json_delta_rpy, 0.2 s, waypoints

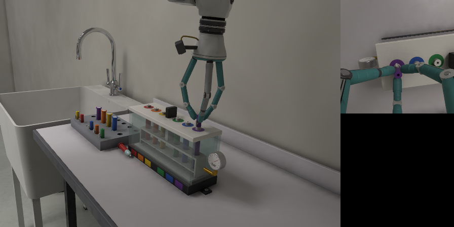R 485 -556 191, 1 5 -100, 79 62 4, 11, tips 0 -11 199, 12 6 199, -9 6 198. Base. Camera -109 -895 411, 77 56 -30, 60 -80 5

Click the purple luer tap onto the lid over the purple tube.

{"arm": {"position": {"x": 0.4, "y": 0.7, "z": 4.4}, "grip": 0.08, "thumb": {"thumb_x": 0.0, "thumb_y": -2.0, "thumb_z": 0.0}, "index": {"index_x": 2.0, "index_y": 1.0, "index_z": 0.0}, "middle": {"middle_x": -1.5, "middle_y": 0.9, "middle_z": 0.1}}, "base": {"forward": -0.1, "left": 0.0, "turn_left": 0.0}}
